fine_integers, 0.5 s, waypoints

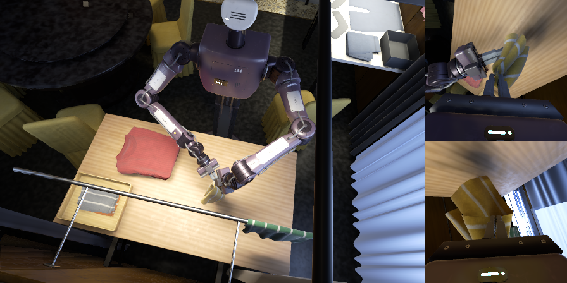R 508 49 1021, 55 69 -48, -69 69 20, 3. L 534 41 1120, -17 -40 -90, 84 41 -34, 8. Base. Camera 905 52 2265, -45 -6 -89, -21 98 4
50825,4900,102102,-7030,20285,6807,276,53411,4089,112030,15271,25985,-6809,798,0,0,0

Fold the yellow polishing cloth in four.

49604,4790,102361,-8488,19918,5320,443,53467,5362,111909,13569,26806,-6008,438,-3,3,0
